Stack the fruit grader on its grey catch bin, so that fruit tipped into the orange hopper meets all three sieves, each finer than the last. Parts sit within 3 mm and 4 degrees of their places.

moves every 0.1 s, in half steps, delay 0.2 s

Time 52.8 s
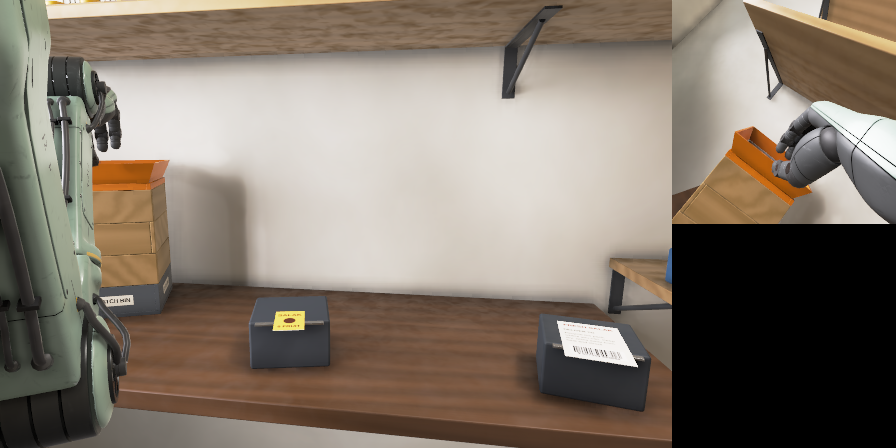C510 R397500441479570568474429565018t520537648i527574650m505574650r484575646e443547332

R500500498t500489500i500511500m500511500r500511500
Rt500488500i500511500m500511500r500511500
Rt500490500i500510500m500510500r500509500
Rm500506500
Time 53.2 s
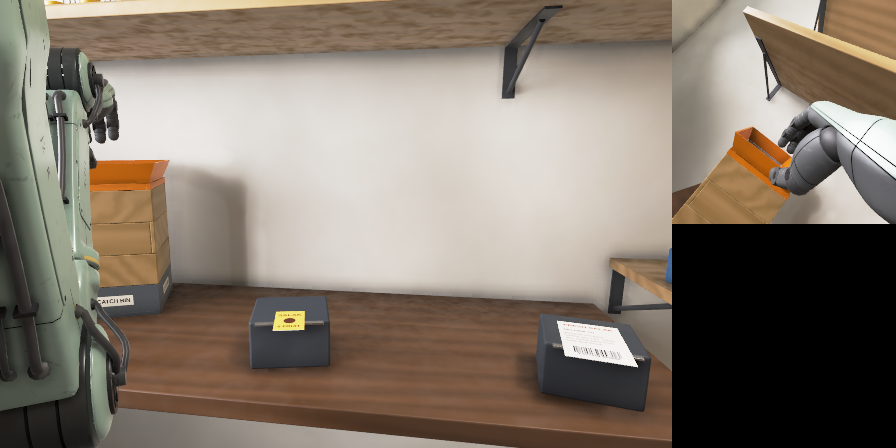C510 R397500439480571568474429566044t520525648i527588650m505588650r484589646e443547332

Ri500503500
hold
hold
hold
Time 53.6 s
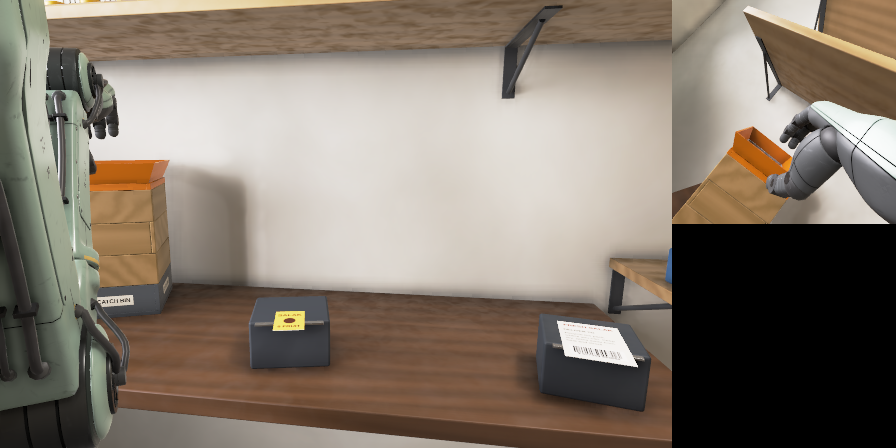C510 R397500439480571568474429566060t520517648i527596650m505595650r484596646e443547332

hold
hold
hold
hold
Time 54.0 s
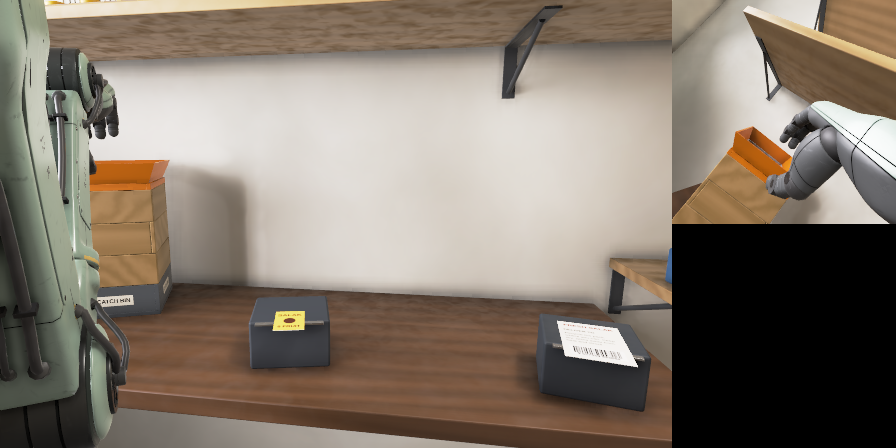C510 R397500439480571568474429566060t520516648i527596650m505595650r484596646e443547332

hold
hold
hold
hold
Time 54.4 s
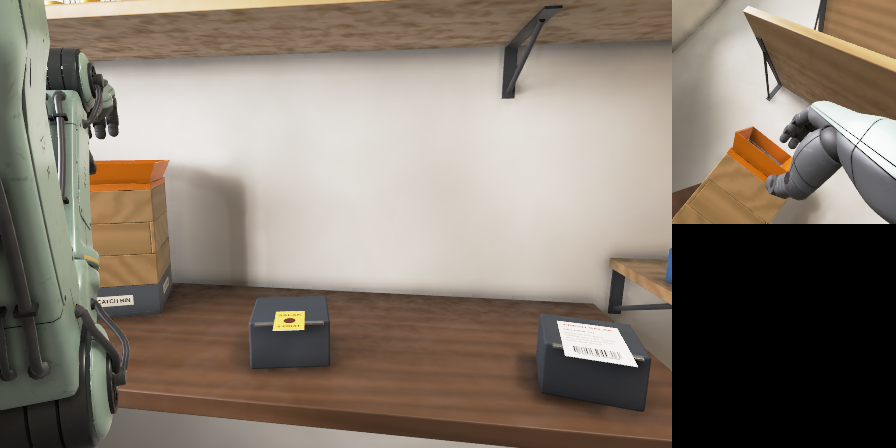C510 R397500439480571568474429566060t520516648i527596650m505595650r484596646e443547332

done
